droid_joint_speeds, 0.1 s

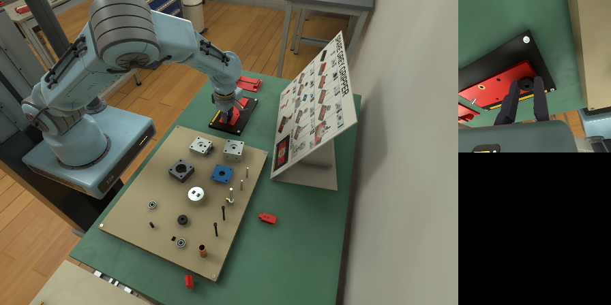R joints 1 49 53 112 -69 57 -99, 447 275 17, 0 0 -100, -24 -97 0, 23. Torso joints 522. Base. Camera 712 -303 602, -26 58 -77, 92 38 -2

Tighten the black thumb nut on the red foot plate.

[-0.17, -0.15, -0.24, 0.04, 0.29, -0.21, 1.84, 1.00, -0.002, 0.000, 0.000, 0.00]
